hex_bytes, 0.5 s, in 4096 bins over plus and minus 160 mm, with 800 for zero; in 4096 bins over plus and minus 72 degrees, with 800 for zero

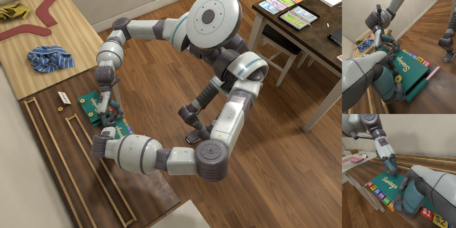R -271 1196 737, 52 77 -38, -58 -1 -81, 6, tips 27 40 132, 26 77 134, 9 54 91. L -270 1190 598, 1 100 -1, 23 -1 -97, 19, tips 24 -31 133, 25 -86 135, 9 -55 93. Camera 1218, 1 83 55, 100 -1 0

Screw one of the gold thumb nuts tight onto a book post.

801801801800800800F058008008008008008008008008007FF8307FE7FF7F73C4D80800800800800800800800800800
